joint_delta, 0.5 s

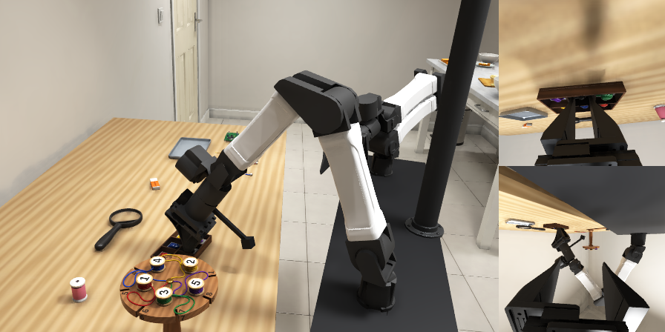R joints 55 -65 176 -6 82 4, 183 -78 131, 43 86 -27, -88 47 10, 75. L joints 14 23 119 5 95 8, 469 205 19, 55 -4 -83, 8 100 0, 25. Camera 121 993 609, 24 -88 -41, -96 -28 3

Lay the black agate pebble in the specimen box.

L500427479592499499500
